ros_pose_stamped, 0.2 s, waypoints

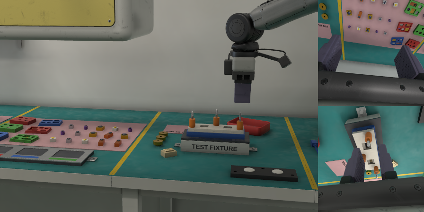R 442 -308 147, 0 0 -100, -100 0 0, 28. L 449 107 296, 0 0 -100, 0 100 0, 94. Base. Camera -658 -294 369, 96 18 -22, 18 -98 0
right_pose: {position: {x: 0.4417, y: -0.3085, z: 0.1473}, orientation: {x: 0.707, y: -0.707, z: -0.001, w: 0.002}}
right_gripper: {position: 0.0275}
left_pose: {position: {x: 0.4488, y: 0.1068, z: 0.2955}, orientation: {x: 0.000, y: 1.000, z: 0.000, w: 0.001}}
left_gripper: {position: 0.0940}
base: {forward: 0.0000, left: 0.0000, turn_left: 0.000}

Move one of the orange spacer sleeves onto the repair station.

right_pose: {position: {x: 0.4474, y: -0.3064, z: 0.1313}, orientation: {x: 0.707, y: -0.708, z: 0.000, w: 0.001}}
left_pose: {position: {x: 0.4477, y: 0.1064, z: 0.2950}, orientation: {x: 0.000, y: 1.000, z: 0.000, w: 0.000}}
base: {forward: 0.0001, left: 0.0000, turn_left: 0.000}
